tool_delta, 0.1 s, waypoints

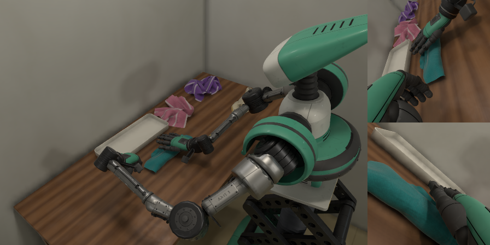R -81 940 944, -27 94 23, -75 -35 57, 28, tips 55 104 75, 26 140 101, 4 153 102, -18 145 98, -40 123 85. L -221 839 734, -1 100 2, -33 1 -94, 51, tips 14 -14 124, 20 -79 126, 4 -80 125, -13 -80 122, -28 -82 109. Base. Camera 1708, -2 62 78, 100 4 0

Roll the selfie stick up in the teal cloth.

R500497510501500500499t500500500i501503496m500500499r501500499l500500500 L501500500500500500501t500501500i500500500m500500500r500500500l500500500 B499500500
